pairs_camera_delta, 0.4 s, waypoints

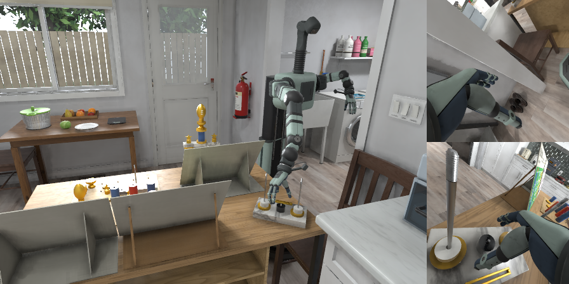R 293 246 1191, 16 99 2, -88 16 -45, 81, tips 12 -10 103, 20 89 104, 5 89 105, -8 34 55. L 953 -219 1950, 0 94 35, 2 -35 94, 81, tips 13 10 103, 18 -89 104, 3 -90 105, -11 -90 102. Base. Camera 1507, 1 -94 -34

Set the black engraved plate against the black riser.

R: position x=+0 y=-68 z=-25 rotation rx=+0.5 ry=-4.5 rz=-0.5 grip=-25 thumb thumb_x=+0 thumb_y=+18 thumb_z=+1 index index_x=+0 index_y=-18 index_z=+1 middle middle_x=+0 middle_y=-15 middle_z=+0 ring ring_x=+0 ring_y=+0 ring_z=+0 | L: position x=+0 y=+0 z=+0 | base forward=+0 left=+0 turn_left=+0.0
